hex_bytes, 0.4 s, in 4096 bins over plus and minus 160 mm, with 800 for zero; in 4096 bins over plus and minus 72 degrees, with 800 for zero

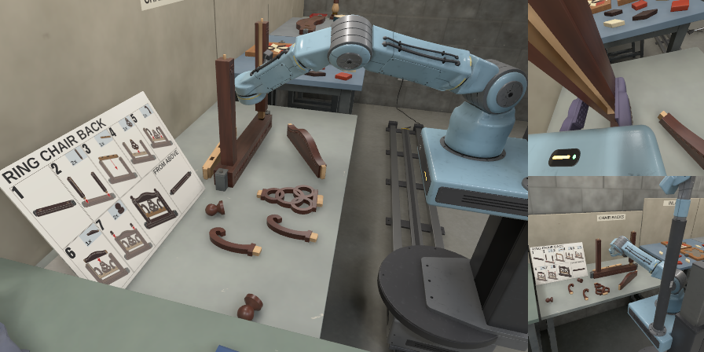R 14 386 1220, 26 20 94, 96 0 -27, 35. Base. Camera 573, 1 53 85, 100 -1 0

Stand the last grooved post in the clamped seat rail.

7DB80380B800800800A42800800800
